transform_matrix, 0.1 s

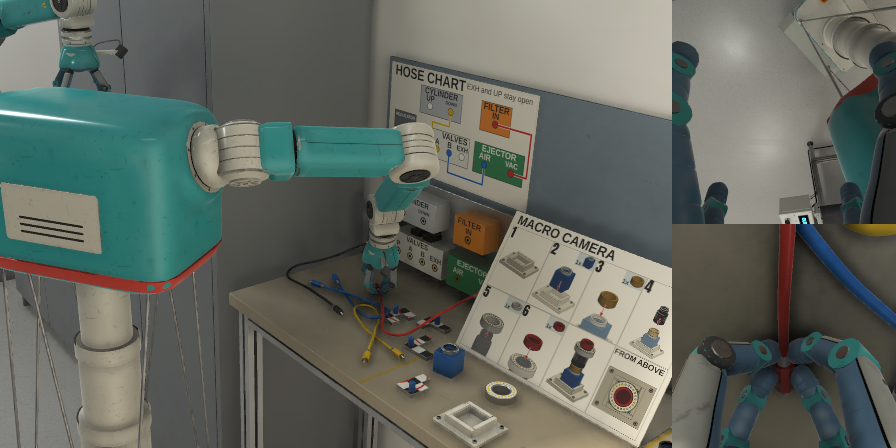R 449 -426 12, 15 6 -99, 38 92 12, 13, tips 0 -12 121, 12 0 122, 0 15 122, -15 0 123. L 238 179 428, 0 -1 -100, 0 -100 1, 126, tips 0 73 123, 73 0 123, 0 -73 123, -73 0 123. Camera -1181 -843 835, 88 28 -37, 32 -95 3
right matrix: -0.911 0.385 0.149 0.449 0.397 0.916 0.064 -0.426 -0.111 0.117 -0.987 0.012; gripper: 0.013; thumb: 0.000 -0.012 0.121; index: 0.012 0.000 0.122; middle: 0.000 0.015 0.122; ring: -0.015 0.000 0.123
left matrix: 1.000 0.001 0.004 0.238 0.001 -1.000 -0.005 0.179 0.004 0.005 -1.000 0.428; gripper: 0.126; thumb: 0.000 0.073 0.123; index: 0.073 0.000 0.123; middle: 0.000 -0.073 0.123; ring: -0.073 0.000 0.123

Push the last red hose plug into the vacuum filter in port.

right matrix: -0.912 0.384 0.147 0.449 0.397 0.915 0.068 -0.426 -0.108 0.121 -0.987 0.008; gripper: 0.000; thumb: 0.000 -0.003 0.116; index: -0.004 0.000 0.112; middle: 0.000 -0.002 0.113; ring: 0.004 0.000 0.112
left matrix: 1.000 0.002 0.004 0.239 0.002 -1.000 -0.005 0.179 0.004 0.005 -1.000 0.428
